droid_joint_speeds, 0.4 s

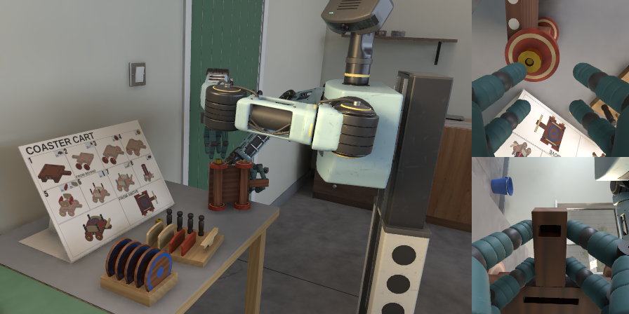R joints 75 56 -125 81 -4 91 41, 308 -192 76, -51 86 0, 0 0 100, 19, tips 19 -18 130, 19 18 130, -19 18 130, -19 -17 130. L joints 94 -1 -85 77 -88 96 -164, 435 -91 198, 0 0 -100, -47 88 0, 37, tips 19 26 131, 19 -27 131, -19 -26 131, -19 26 131. Torso joints 680. Base. Camera 157 1051 533, 17 -94 -28, -98 -20 5

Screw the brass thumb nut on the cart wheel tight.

[0.05, 0.10, 0.05, 0.15, -0.12, -0.16, 0.10, 0.96, 0.002, -0.014, 0.007, 0.001, 0.021, 0.019, 0.000, 0.021, 0.018, 0.001, -0.021, 0.021, 0.00, 0.00, 0.00, 0.00, 0.00, 0.00, 0.00, 0.68, 0.000, 0.000, 0.000, 0.000, 0.000, 0.000, 0.000, 0.000, 0.000, 0.000, 0.000, 0.000, -0.001, 0.000, 0.000, 0.000]
